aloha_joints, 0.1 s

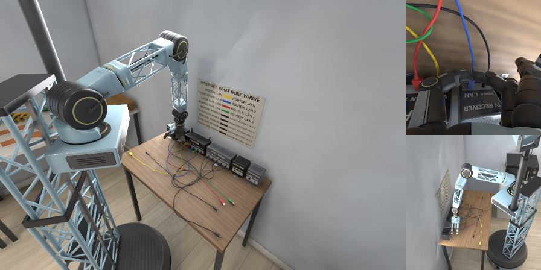R joints -42 69 10 99 14 7 -101, 433 534 39, -9 20 -98, -66 72 20, 0, tips 0 -14 158, 30 98 175, 0 8 160, -30 98 175. Torso joints 768. Base. Camera 323 -640 881, 22 81 -55, 97 -23 5
[-0.730, 1.208, 0.183, 1.731, 0.245, 0.130, -1.764, 0.00, 0.000, -0.014, 0.158, 0.030, 0.098, 0.175, 0.000, 0.008, 0.160, -0.030, 0.098, 0.175, 0.768, 0.000, 0.000, 0.000]

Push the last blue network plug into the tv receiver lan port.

[-0.727, 1.168, 0.191, 1.793, 0.228, 0.117, -1.774, 0.11, 0.000, -0.022, 0.158, 0.030, 0.120, 0.160, 0.000, 0.019, 0.160, -0.030, 0.122, 0.160, 0.768, 0.000, 0.000, 0.000]
